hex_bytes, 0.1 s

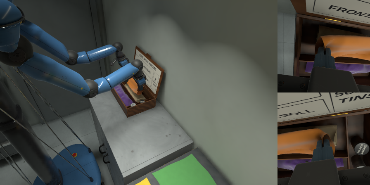R 13 762 943, 11 97 23, 49 15 -86, 3. L -94 762 1125, 25 97 -5, 43 -16 -89, 3. Base. Camera 880, 0 65 76, 100 0 0

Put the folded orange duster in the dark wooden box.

7F0811824800800800FFF7ED7FF820800800800F48800800800
